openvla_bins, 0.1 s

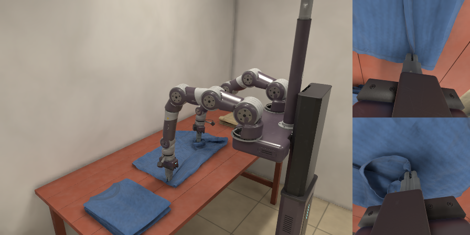R 155 155 1888, -5 91 42, -17 -42 89, 4. L -38 329 1480, 2 93 37, 79 21 -57, 3. Base. Camera 1690, -2 -93 -38

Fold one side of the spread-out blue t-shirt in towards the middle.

128 128 128 128 128 128 47 128 128 128 128 128 128 49 128 128 128
